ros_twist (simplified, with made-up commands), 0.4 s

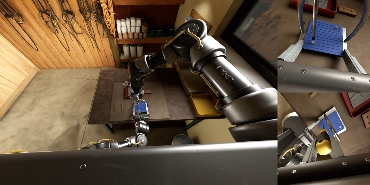R 476 -4 215, 1 1 -100, 94 -34 1, 32. L 458 -33 34, 82 0 -57, 1 -100 1, 101. Base. Head -2 55. Camera 122 -3 818, 57 -2 -82, -4 -100 0

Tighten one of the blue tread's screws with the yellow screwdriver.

right_twist: {linear: {x: -0.005, y: 0.000, z: 0.000}, angular: {x: 0.00, y: 0.00, z: 2.09}}
right_gripper: {position: 0.000}
left_twist: {linear: {x: 0.000, y: 0.000, z: 0.000}, angular: {x: 0.00, y: 0.00, z: 0.00}}
left_gripper: {position: 0.091}
cmd_vel: {linear: {x: 0.000, y: 0.000}, angular: {z: 0.000}}
head: {pan: 0.00, tilt: 0.00}
